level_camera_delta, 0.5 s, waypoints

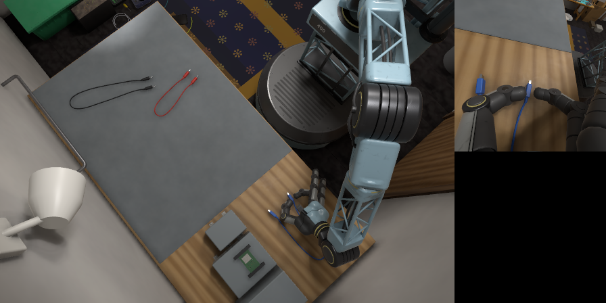R 242 1186 64, -34 73 59, 74 -18 65, 12, tips 0 -19 158, 30 124 158, 0 16 160, -30 125 157. Camera 1207, 0 98 20, 100 0 0

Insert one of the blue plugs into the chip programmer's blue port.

R497494499505504494491t500504500i500502499m500494499r500500500
